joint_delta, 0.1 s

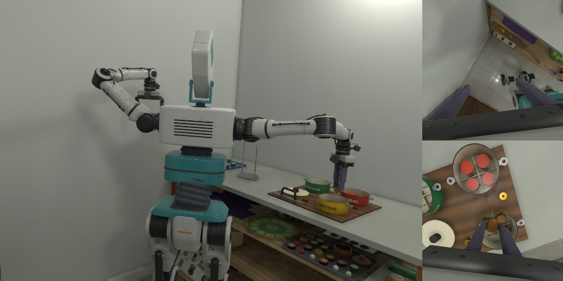R joints 67 114 -80 87 -80 79 45, 207 -684 113, 0 0 -100, -95 -32 0, 36. L joints -1 127 26 110 133 -97 32, 331 340 362, 0 0 -100, 0 -100 0, 128. Torso joints 396. Base. Camera -1321 -265 527, 98 14 -15, 15 -99 6

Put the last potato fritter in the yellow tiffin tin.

R495535498561503488581499 B500500500
